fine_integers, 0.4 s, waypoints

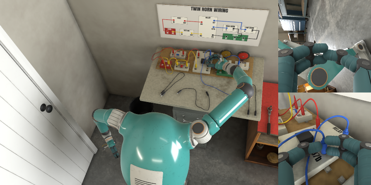R 734 -193 915, 56 78 -27, 82 -57 8, 4, tips 0 -13 131, 12 8 130, -12 9 133. L 23 370 455, -68 -63 -38, 24 29 -92, 0, tips 0 6 129, 12 -3 130, -12 -3 130. Base. Camera -509 -291 2340, 50 29 -82, 29 -94 -16
73400,-19260,91490,-18920,-10642,-14885,419,0,-1266,13058,1152,807,13002,-1151,918,13254,2346,37006,45493,-8623,-21065,13857,0,0,611,12874,1152,-270,12993,-1152,-257,13000,0,0,0

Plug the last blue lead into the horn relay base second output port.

73468,-19337,91387,-18972,-10672,-14862,1969,0,-1967,13014,1151,1851,13047,-1151,1858,12997,2385,37005,45524,-8618,-21064,13855,0,0,612,12872,1151,-233,13018,-1151,-240,13001,-6,-4,0
